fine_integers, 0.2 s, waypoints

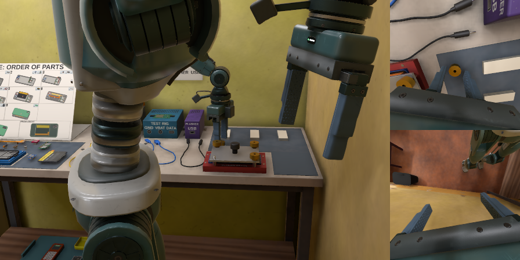R 224 -331 337, -17 2 -98, -1 100 2, 110. L 321 466 35, 0 0 -100, 67 74 0, 39. Base. Camera 1 -751 500, 18 93 -33, 98 -20 -3
22354,-33072,33726,241,-29682,-285,11000,32097,46622,3519,11341,29265,-31,3911,0,0,0

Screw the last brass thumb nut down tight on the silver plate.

22356,-33070,33727,241,-29682,-284,11000,32093,46618,2747,11367,29260,-33,3911,19,-9,-5
